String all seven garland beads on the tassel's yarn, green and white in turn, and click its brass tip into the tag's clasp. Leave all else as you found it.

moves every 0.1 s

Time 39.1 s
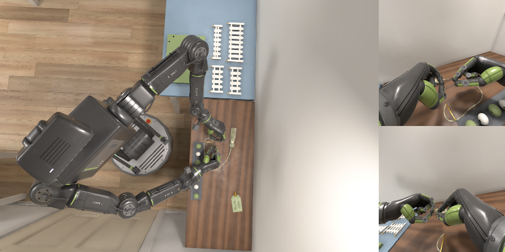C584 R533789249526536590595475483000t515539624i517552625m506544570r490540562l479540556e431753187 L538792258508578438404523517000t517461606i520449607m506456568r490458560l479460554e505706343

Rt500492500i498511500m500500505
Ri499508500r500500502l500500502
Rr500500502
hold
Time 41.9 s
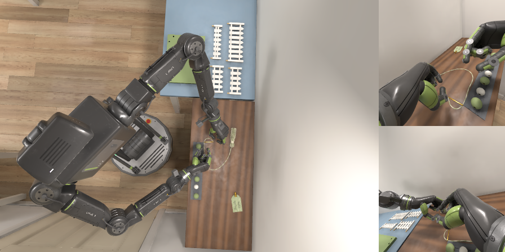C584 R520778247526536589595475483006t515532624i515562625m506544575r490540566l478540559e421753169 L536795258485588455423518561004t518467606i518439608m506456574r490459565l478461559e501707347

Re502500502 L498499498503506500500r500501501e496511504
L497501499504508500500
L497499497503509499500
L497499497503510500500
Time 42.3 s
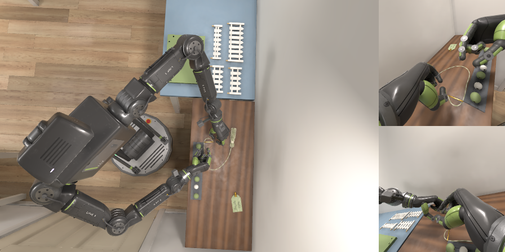C584 R519778248526536590595475483006t515532624i515562625m506544575r490540566l478540559e421753169 L535795258480591463431514571004t518467606i518439608m506456574r490460566l479461560e501710348

L498500497504512500500
R499499500 L497501497505515499500
L497501498506516499500
L497500497507516500500
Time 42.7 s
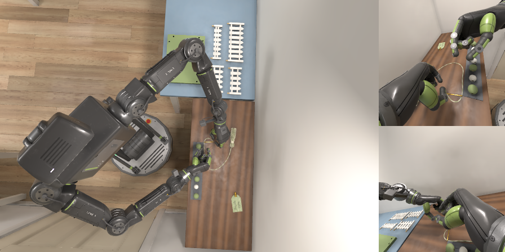C584 R520778247526536590595475483006t515532624i515562625m506544575r490540566l478540559e421753169 L534797257474593475449508586004t518467606i518439608m506456574r490460566l479461560e502714346

L497501498507516499500e508510492
L497501498506516499500
L497501497506516499500
L496503498507516500500e509509489
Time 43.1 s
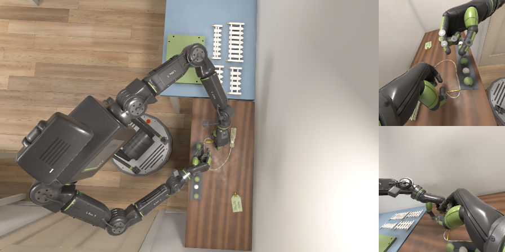C584 R520778247526536590595475483006t515532624i515562625m506544575r490540566l478540559e421753170 L533798257471595492472500596004t518467606i518439608m506456574r490460566l479461560e505719342

L496504498507516499500
L496508497506515499500
L496516498505511500500
L498522499503506500500
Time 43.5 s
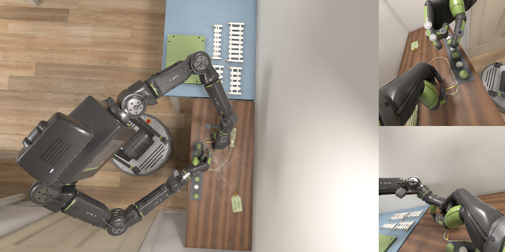C584 R520778247526536590595475483006t515532624i515562625m506544575r490540566l478540559e421753169 L532804256471596506491491599004t518467606i518439608m506456574r490460566l479461560e509724336

L498524500
L499521501500501499500
L499513501
L498504500
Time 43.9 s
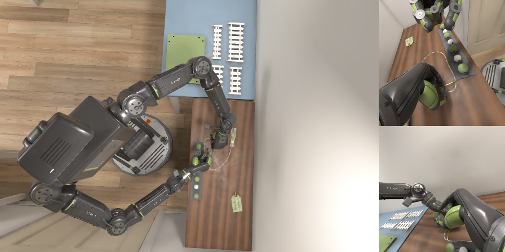C584 R520778248526536590595475483006t515532624i515562625m506544575r490540566l478540559e421753169 L532812257472596507493491599004t518467606i518439608m506456574r490460566l479461560e510728333

hold
hold
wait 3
L498500499
L498501498
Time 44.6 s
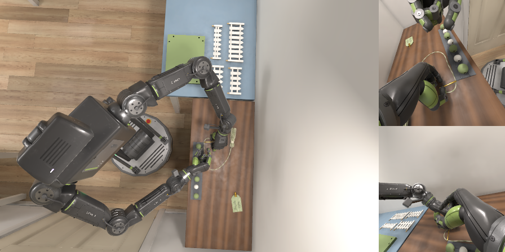C584 R520778247526536590595475483006t515532624i515562625m506544575r490540566l478540559e421753169 L532812256472596506492491599004t518467606i518439608m506456574r490460566l479461560e510728333

L497502498
L497502498
L497502498
L497502498
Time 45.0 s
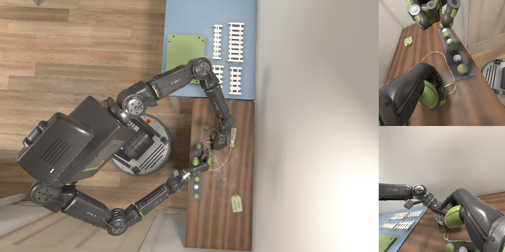C584 R520778247526536590595475483006t515532624i515562625m506544575r490540566l478540559e421753169 L531814255472596506492491599004t518467606i518439608m506456574r490460566l479461560e510729332

L498502499
L499502500
L499503500
L498503500
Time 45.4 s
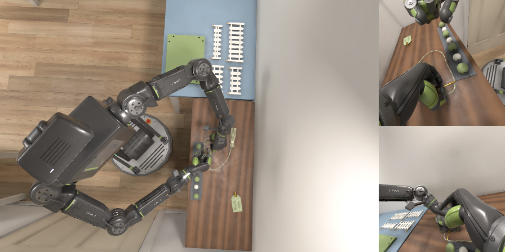C584 R520778247526536590595475483006t515532624i515562625m506544575r490540566l478540559e421753169 L531816255472596506492491599004t518467606i518439608m506456574r490460566l479461560e510730332

L498503500
L498503500
L499498500i500499500
hold
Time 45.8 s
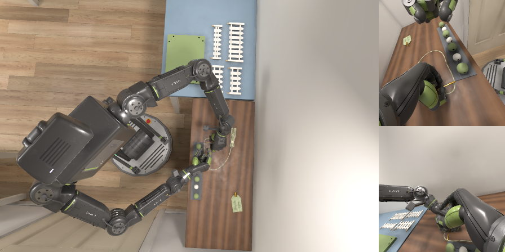C584 R520778247526536590595475483006t515532624i515562625m506544575r490540566l478540559e421753169 L531816255472596506492491599004t518467606i518439607m506456574r490460566l479461560e510730332

hold
hold
L498498500
hold
Lt500496501i500504501
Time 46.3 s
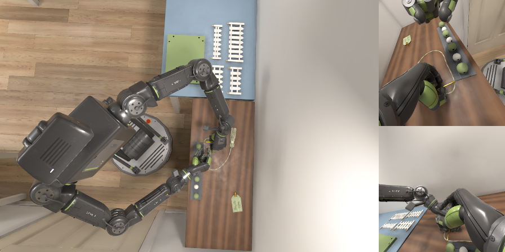C584 R520778247526536590595475483006t515532624i515562625m506544575r490540566l478540559e421753169 L531816255472596506492491599004t518467606i518439607m506456574r490460566l479461560e510730332

hold
Lt500496500i501505500
Li501506500
hold
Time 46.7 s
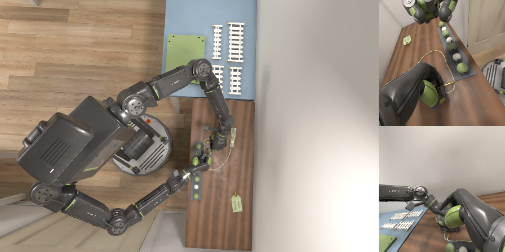C584 R520778247526536590595475483006t515532624i515562625m506544575r490540566l478540559e421753169 L531816255472596506492491599000t518462606i519446608m506456574r490460566l479461560e510730332

Lt500499500i500504500
Lt500498500
L499500500t500501500i500502499
Lt500497497i501506496m500500499r500500499l500500499
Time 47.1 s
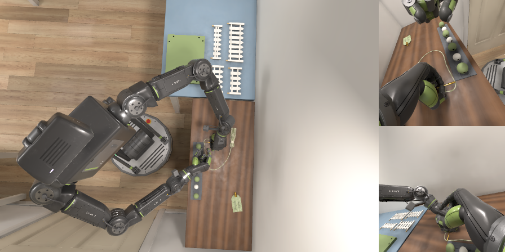C584 R520778247526536590595475483006t515532624i515562625m506544575r490540566l478540559e421753169 L531816255472596506492491599000t518463607i519448608m507456574r490460566l479461560e510730332

L498500500t501494495i502508494m500500497r500500497l500500497
Lt501490495i502510494l501500497
Lm500500497r500500497
Lm500500497r500500497l501499497
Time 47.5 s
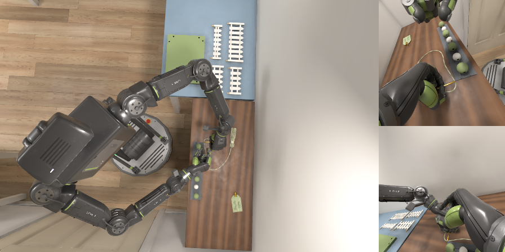C584 R520778247526536590595475483006t515532624i515562625m506544575r490540566l478540559e421753169 L531816255472596506492491599000t518463607i520449608m507456570r490460562l479461556e510730332

L499500500m500500497
Lm500500497r500500497l500500498
Lm500500497r500499497l500500498
hold
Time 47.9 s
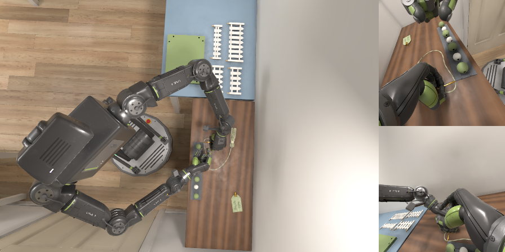C584 R520778247526536590595475483006t515532624i515562625m506544575r490540566l478540559e421753169 L531816255472596506492491599000t518463607i520449608m507456566r490460559l479460553e511730331

Lm500500497r500499498l500499498
hold
hold
Lm500499498r499499499l500499499
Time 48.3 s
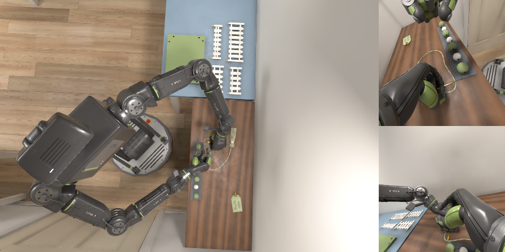C584 R520778247526536590595475483006t515532624i515562625m506544575r490540566l478540559e421753169 L531816255472596506492491599000t518463607i520449608m507456564r490459557l479459552e511730331

L499499500
hold
Lr500498499
hold
hold
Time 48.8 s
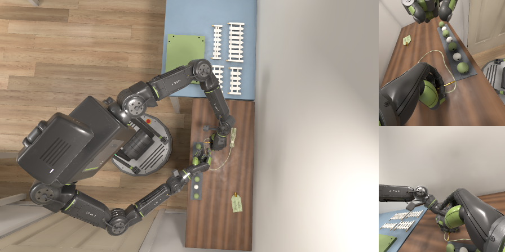C584 R520778248526536590595475483006t515532624i515562625m506544575r490540566l478540559e421753169 L531816255472596506492491599000t518463607i520449608m507455562r490457556l478458551e511730331

R500498495499501500500 L498496500
R501497491498502500500 L498492500
R501496488497502501500 L499490500
R502496486497503501500 L499488500
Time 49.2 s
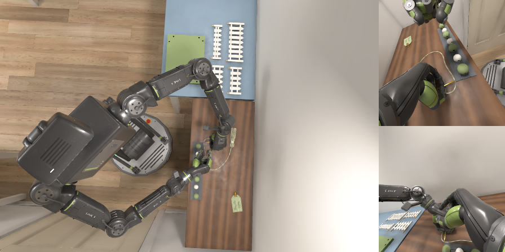C584 R520778244527539588595475482006t515532624i515562625m506544575r490540566l478540559e421751167 L531814255472596506492491599000t518463607i520449608m507455562r490457556l478458551e510729332

R502496484496503500500 L501482500
R502496483496503500500 L503476499499499501500
R503496483496504501500 L505472497498496501500
R503495483496504501500 L505472495496493502500
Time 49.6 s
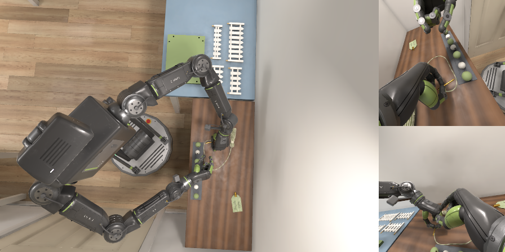C584 R522777237532544584594475478006t515532624i515562625m506544575r490540566l478540559e420748164 L533805255471596504490493599000t518463607i520449608m507455562r490457556l478458551e510725335

R503495483496503501500 L504478493494489502500
R503496483496503501500 L503486492492486503500
R503496483496504501500 L501491491491485504500
R503496483496504500500 L501494491491485503500
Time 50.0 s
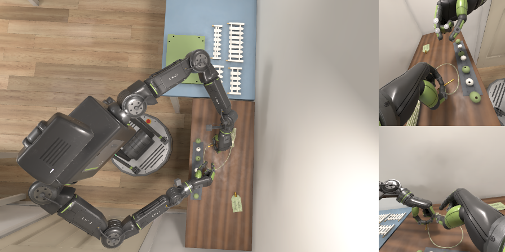C584 R525775229535550579593475475006t515532624i515562625m506544575r490540566l478540559e420743160 L535797251467594488471503596000t518463607i520449608m507455562r490457556l478458551e508723338

R503496483496503500500 L501495491491485503500
R503495484496503501500 L500494491491484503500
R503497486497503501500 L500494491491484503500
R503500489497503501500 L500494491491485503500
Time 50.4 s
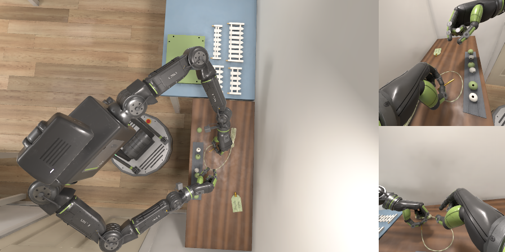C584 R527775222538554575592474472006t515532624i515562625m506544575r490540566l478540559e420739158 L536795246468589467449513585000t518463607i520449608m507455562r490457556l478458551e506721341

R504504495497502500500 L500494491491485503500
R504505501498501500500 L500494491491485503500
R502505504 L500494490492485503500
R501505505 L499495490492486503500
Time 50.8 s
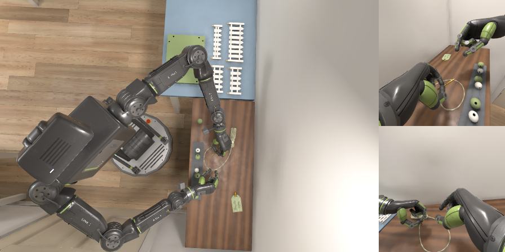C584 R529777221539557572592474471006t515532624i515562625m506544575r490540566l478540559e421739160 L536793241473582449430520569000t518463607i520449608m507455562r490457556l478458551e505721342

R501504504 L499495490492488503500
R500503504 L499496492493489503500
R500503504 L499496492494489502500
R501503504 L499496491493487502500
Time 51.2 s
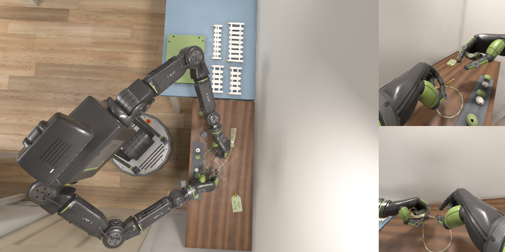C584 R530779223539557572592474470006t515532624i515562625m506544575r490540566l478540559e422741162 L537791238480575436418523553000t518463607i520449608m507455562r490457556l478458551e502728344

R501503504 L499494490491485503500e484532504
L499494490491485503500e482535503
L499495491492486503500
L499496494495491502500
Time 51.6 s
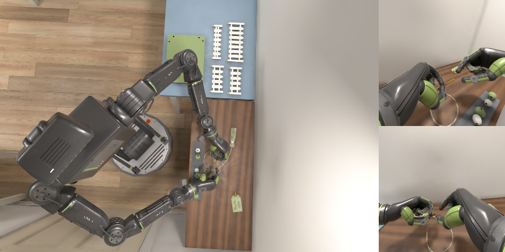C584 R530781224539557572592474470006t515532624i515562625m506544575r490540566l478540559e423742163 L538789233492565424408523530000t518463607i520449608m507455562r490457556l478458551e495742345

hold
R499499500
hold
hold
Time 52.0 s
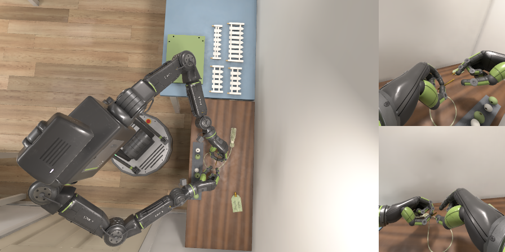C584 R530781224539557572592474470006t515532624i515562625m506544575r490540566l478540559e423742163 L538789233494564423407523527000t518463607i520449608m507455562r490457556l478458551e494743345

hold
hold
hold
hold
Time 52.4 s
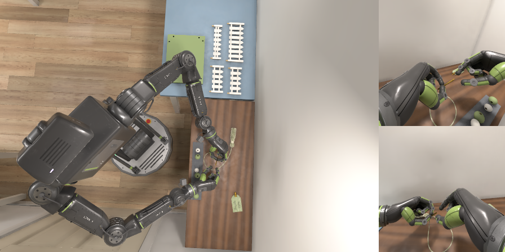C584 R530781224539557572592474470006t515532624i515562625m506544575r490540566l478540559e423742163 L538789233494564423407523527000t518463607i520449608m507455562r490457556l478458551e494743345

hold
hold
hold
hold
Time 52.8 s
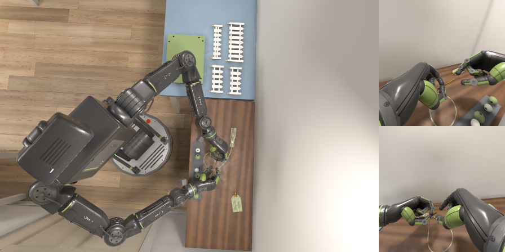C584 R530781224539557572592474470006t515532624i515562625m506544575r490540566l478540559e423742163 L538789233494564423407523527000t518463607i520449608m507455562r490457556l478458551e494743345

hold
hold
hold
hold
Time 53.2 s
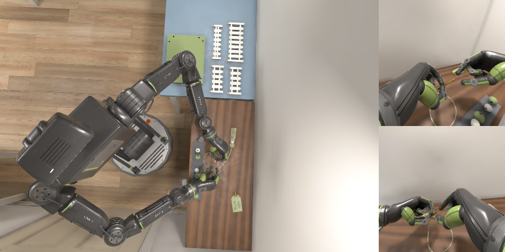C584 R530781224539557572592474470006t515532624i515562625m506544575r490540566l478540559e423742163 L538789233494564423407523527000t518463607i520449608m507455562r490457556l478458551e494743345

hold
hold
hold
hold
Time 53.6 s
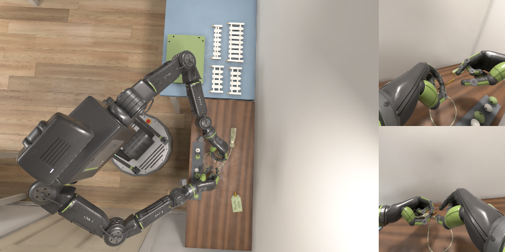C584 R530781224539557572592474470006t515532624i515562625m506544575r490540566l478540559e423742163 L538789233494564423407523527000t518463607i520449608m507455562r490457556l478458551e494743345

R503501506497496505500
R507503509495493509500
R508504509495495506500
R505506508497498503500
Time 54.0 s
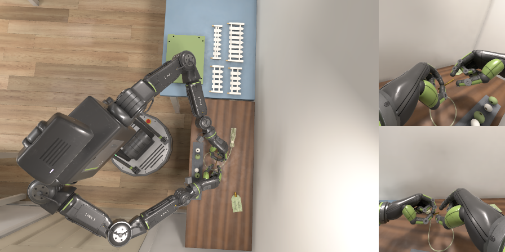C584 R533782227529564571596481478006t515532624i515562625m506544575r490540566l478540559e431730167 L538789233494564423407523527000t518463607i520449608m507455562r490457556l478458551e494743345

R501503506
hold
hold
hold
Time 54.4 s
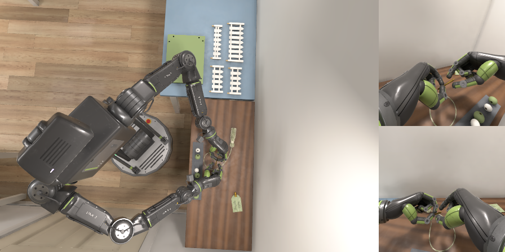C584 R533784228528565571596482479006t515532624i515562625m506544575r490540566l478540559e433729169 L538789233494564423407523527000t518463607i520449608m507455562r490457556l478458551e494743345

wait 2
R498499500
Rt500504500i500496500
hold
R498499499t500504500i500496500
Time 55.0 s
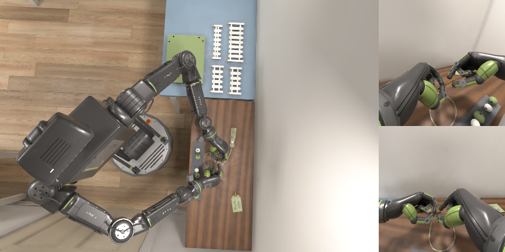C584 R533784228528565571596482479002t515535624i516559625m506544575r490540566l478540559e433729169 L538789233494564423407523527000t518463607i520449608m507455562r490457556l478458551e494743345

Rt500503500i500496500
Rt500503500i501495500
Rt500503500i501495500
Rt500504500i501495499
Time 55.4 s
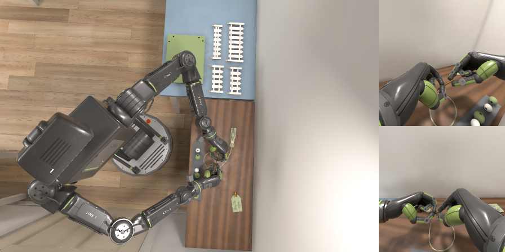C584 R533784228528565571596482479000t515538624i516555626m506544575r490540566l478540559e433729169 L538789233494564423407523527000t518463607i520449608m507455562r490457556l478458551e494743345

Rt500502499m500500499
Rt500503499m500500497r500500498l501500499
Rr500500497l501500498
Rm500500497
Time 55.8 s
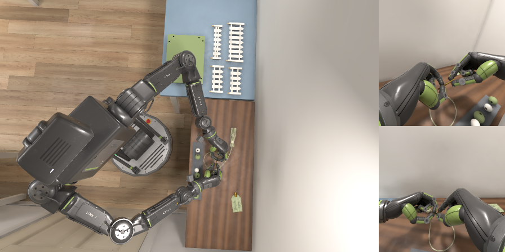C584 R533784228528565571596482479000t515538624i517554626m506544571r490540563l479540557e433729169 L538789233494564423407523527000t518463607i520449608m507455562r490457556l478458551e494743345

Rm500500498r500500498l500500498
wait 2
Ri501496498m500500498r499501499l500500499 Lt500495497i501505497
Rt501505498i501495498r499501498 Lt501500500i500501500
Rm500500498l500501499 Lt500502500i500498500
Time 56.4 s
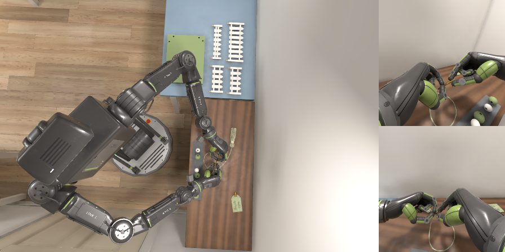C584 R533784228528565571596482479000t515538624i517553625m506544569r490541561l479540556e433729169 L538789233494564423407523527000t518463607i520449608m507455562r490457556l478458551e494743345

Lt500505500i500495500
Rt501505499i500495499l500500499 Lt499510500i498487500m500501503r500501502l500501501
Lm500501507r500504504l501503503
Lt499503500m500501508r500501505l501502505
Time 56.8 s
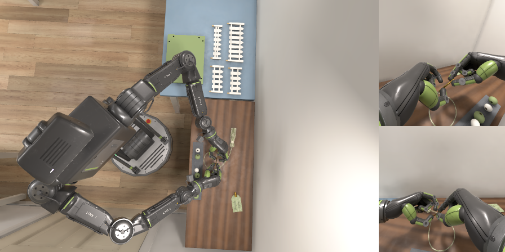C584 R533784228528565571596482479000t515539624i516554626m507544568r490541560l478540555e433729169 L538789233494564423407523527009t517472607i518438608m507456566r490459558l478460552e494743345

Lt500498500m500500506r500501503
Lm500500505r500499504l500500502
Lr500499503l500500502
L499498504498499501500r500499503
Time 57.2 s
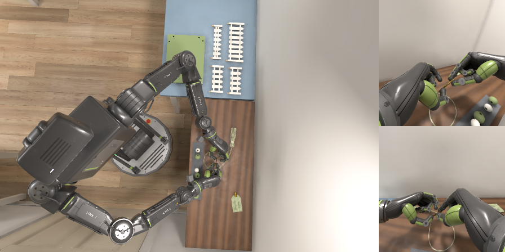C584 R533784228528565571596482479000t515538624i516554626m507544568r490541560l478540554e433729169 L538789233494564423407523527009t517470607i518436608m507457573r490459563l478461556e494743345

L500495510495499502500r500500502l501500502
L500496513493499504500
L500500512490498506500r500501501l500500502
L500503508491498506500r500501501
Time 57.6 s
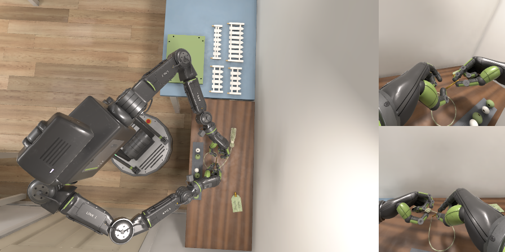C584 R533784228528565571596482479000t515538624i516554626m507544568r490541560l478540554e433729169 L539788237492555417405520523008t517470607i518436608m507456574r490459565l479461559e487747349

Ll500500501
hold
hold
hold
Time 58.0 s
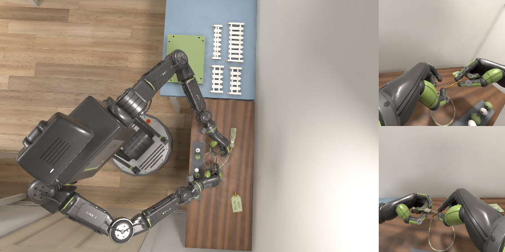C584 R533784228528565571596482479000t515538624i516554626m507544568r490541560l478540554e433729169 L539789238491551415404518521008t517470607i518436608m507456574r490459566l479461560e485749349

hold
hold
L498503496497499502500t500500499i500501499
L496507491494497504500t500497498i500503498m500500499r500500499l500500499
L496507489494497505500t500499500i500501500m500500501r500500501l501500500
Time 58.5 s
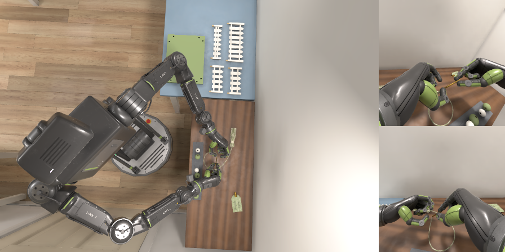C584 R533784228528565571596482479000t515538624i516554626m507544568r490541560l478540554e433729169 L538790236491547412403516519007t517469606i518437607m507456573r490459565l479461559e483754347

L497505491495497504500t500498500i500502500m499500500r500500499l500500499
L498503494496498503500t500499500m500500497r500500497l500499498
Lt500498499i500502499l500500497
Lt500500499i500501500m500500501r500500501l500500501
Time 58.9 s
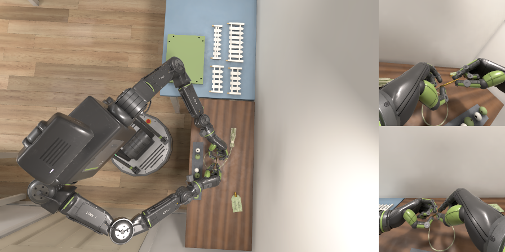C584 R533784228528565571596482479000t515538624i516554626m507544568r490541560l478540554e433729169 L538792233491542409402512515004t518467606i518439607m506456571r490459563l478461557e481759344

Lt500501501i500500501
Lt500497501i500504501m500500503r500500503
hold
Lt500496500i501505500
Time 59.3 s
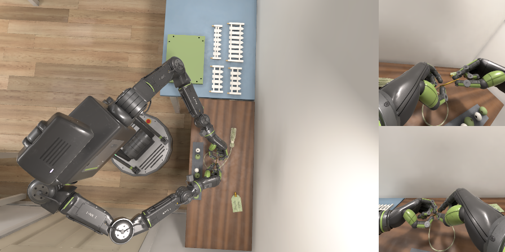C584 R533784228528565571596482479000t515538624i516554626m507544568r490541560l478540554e433729169 L538792233491542410402512515001t517465607i518442608m507457574r490460566l478461559e481759344

Lt500497500i501505500
Li501505500
Lt500498500i500505500
Lt500501499i500502499
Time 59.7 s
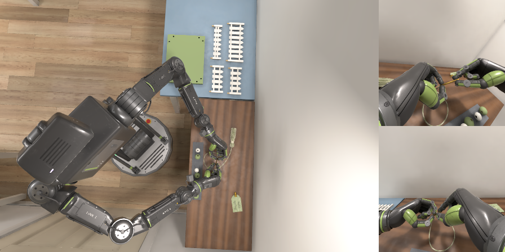C584 R533784228528565571596482479000t515538624i516554626m507544568r490541560l478540554e433729169 L538792233491542410402513515000t517463607i519447609m507457574r490460566l478461559e481759344

Lt501497496i501504496m500500498r500500498l501500499
Lt501493494i502507494m500500497r500500497l501500497
Lt501492495m500500497
Lt501492497i501507497m500500497r500500497l501500497
